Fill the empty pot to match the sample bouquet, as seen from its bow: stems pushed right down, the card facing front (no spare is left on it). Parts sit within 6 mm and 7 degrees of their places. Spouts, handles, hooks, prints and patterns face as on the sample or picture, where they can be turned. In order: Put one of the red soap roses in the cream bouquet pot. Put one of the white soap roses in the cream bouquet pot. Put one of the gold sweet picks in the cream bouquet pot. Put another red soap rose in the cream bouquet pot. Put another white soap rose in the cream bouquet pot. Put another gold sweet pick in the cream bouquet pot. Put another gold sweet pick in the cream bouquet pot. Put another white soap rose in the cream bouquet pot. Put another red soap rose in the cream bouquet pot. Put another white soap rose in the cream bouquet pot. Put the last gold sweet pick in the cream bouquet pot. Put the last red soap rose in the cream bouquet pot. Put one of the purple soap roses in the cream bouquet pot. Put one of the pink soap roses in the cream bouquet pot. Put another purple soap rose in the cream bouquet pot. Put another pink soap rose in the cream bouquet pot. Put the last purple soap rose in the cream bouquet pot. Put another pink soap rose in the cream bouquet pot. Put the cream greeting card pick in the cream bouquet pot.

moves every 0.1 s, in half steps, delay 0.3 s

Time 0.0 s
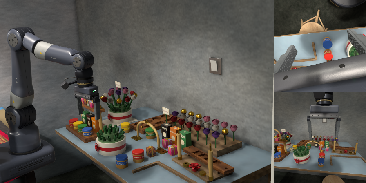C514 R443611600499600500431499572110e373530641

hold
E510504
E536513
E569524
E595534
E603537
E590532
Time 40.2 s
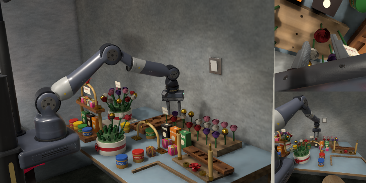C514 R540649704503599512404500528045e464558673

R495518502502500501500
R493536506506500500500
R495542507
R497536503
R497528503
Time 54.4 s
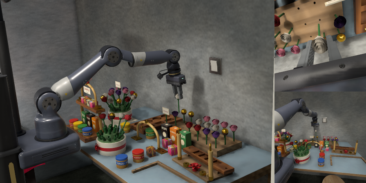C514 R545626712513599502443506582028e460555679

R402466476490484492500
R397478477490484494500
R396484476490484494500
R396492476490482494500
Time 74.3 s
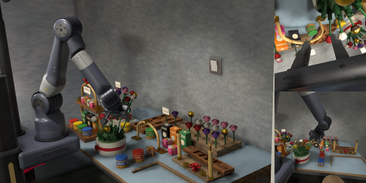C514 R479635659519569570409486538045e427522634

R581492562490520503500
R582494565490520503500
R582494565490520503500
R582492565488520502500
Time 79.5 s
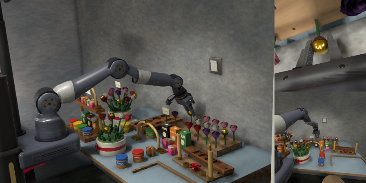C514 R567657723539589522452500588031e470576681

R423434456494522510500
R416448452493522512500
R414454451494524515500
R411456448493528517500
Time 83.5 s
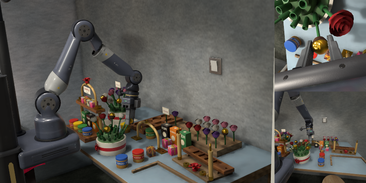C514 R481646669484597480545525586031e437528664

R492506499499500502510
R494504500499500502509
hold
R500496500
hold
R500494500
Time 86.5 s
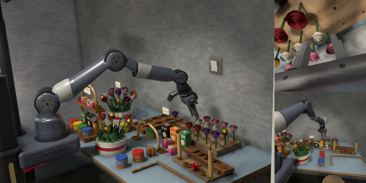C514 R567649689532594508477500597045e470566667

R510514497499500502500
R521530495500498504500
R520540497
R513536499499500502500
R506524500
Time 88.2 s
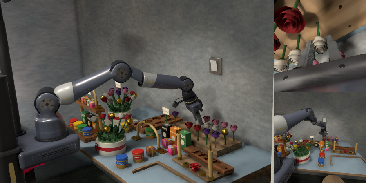C514 R572659688530595508476500597028e475579667

R498434499502502501500
R494410498501504503500
R485398494502506507500
R472396489503508510500
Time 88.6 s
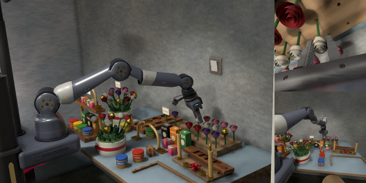C514 R572654688530595508476499597028e474576667

R454404482504510510500
R435416474504512512500
R421434466503514514500
R412450461505514515500
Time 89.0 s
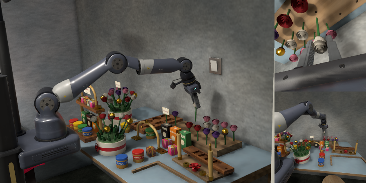C514 R568633687526596508482497598028e471567666

R404464460505514515500
R400478458505514515500
R398488458504514517500
R398494458504514517500
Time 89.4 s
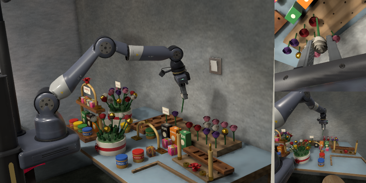C514 R547619678516598510494491599028e456543660

R397500457504516517500
R397502455504516517500
R398504458505514515500
R400508460505514515500
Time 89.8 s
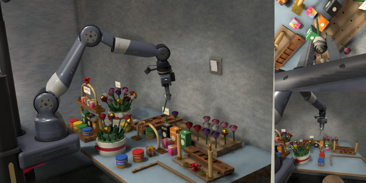C514 R525617669506599512506488599028e443530655

R399514462505514515500
R399520466505514515500
R401530472503512514500
R407540480504512512500
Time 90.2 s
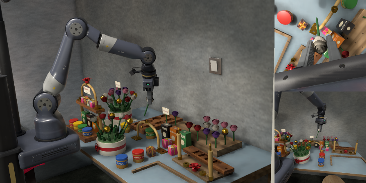C514 R503619661497599516519485597028e430522650

R419550494503510510500
R435552502501508509500
R458542507502504507500
R478528506501502503500
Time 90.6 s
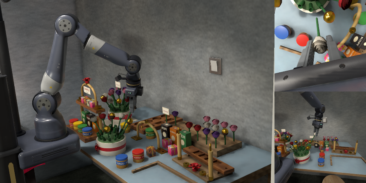C514 R483628657490598519529484595028e422519648

R490514503
hold
hold
hold
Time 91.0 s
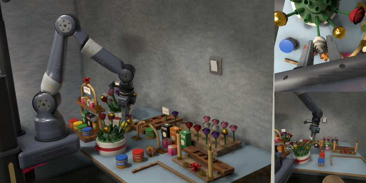C514 R476635658487597520531485594028e423519648

hold
R500500500
R502500501
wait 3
R508506497
R518512492501500503500
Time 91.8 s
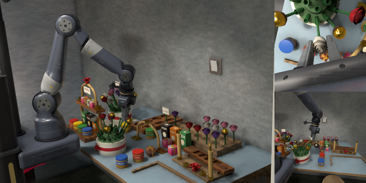C514 R477635658487597520531485594028e424520648

R522516489
R516518491
R505516498
R494516504
R489518506
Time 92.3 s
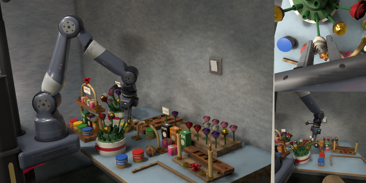C514 R480638657486597521532485594028e429522647

R488520508
R486522509
R486526509
R486522507
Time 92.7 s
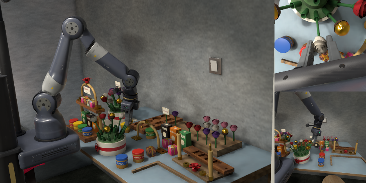C514 R480641657486597520531485594028e431523648

R489516506
R491510505
hold
hold
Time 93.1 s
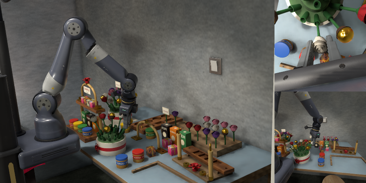C514 R478646659486597520531485594028e432524648

R494506504502500501512
hold
R497502501
R499496497
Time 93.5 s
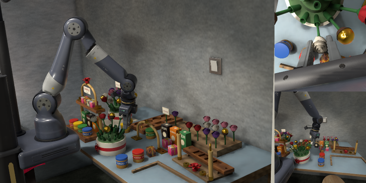C514 R477646659487597520531485594028e432523648

R501494498
R501494498
R501484496
R505470493
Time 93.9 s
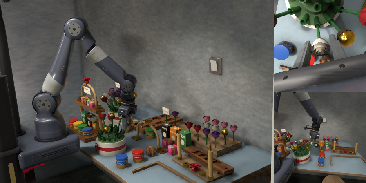C514 R477646659486597521531484594040e432524648

R518448492498498499500
R535438494497492497505
R564458506498484493500
R589488520497478492500
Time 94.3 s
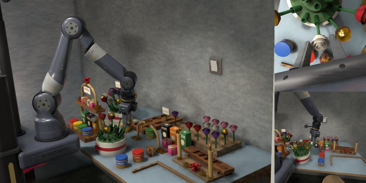C514 R479639658487597520531485594040e429522648

R600508529496474490500
R600512531496472488500
R598512530497470486500
R600512529495468485500
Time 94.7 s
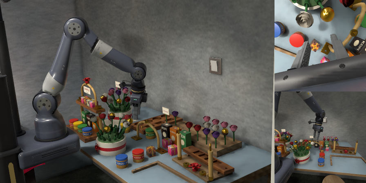C514 R494634660489598516518486597045e432524649

R600512531495468485500
R598512530495468485500
R599512528495468485500
R600512529495468485500
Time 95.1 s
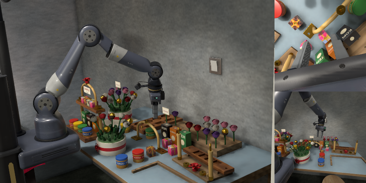C514 R516637667495599511494488599045e446533654

R598512530495470485500
R596516529495472485500
R582528526496478488500
R567538520497482490500
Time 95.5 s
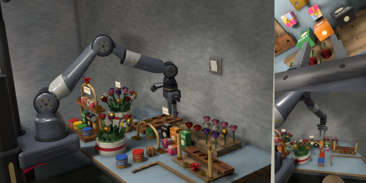C514 R538640674503600507469494595045e458545658

R539536511498488493500
R516526504500494496500
R504512501
hold
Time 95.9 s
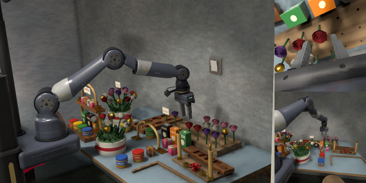C514 R555646679509599506454499589045e469562662

hold
hold
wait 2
R496498499
hold
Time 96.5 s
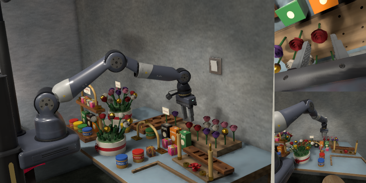C514 R556649679510599506452500588045e471565663

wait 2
R499516497504498501500
R501532498506498500500
R503540499504500500500
R501534503
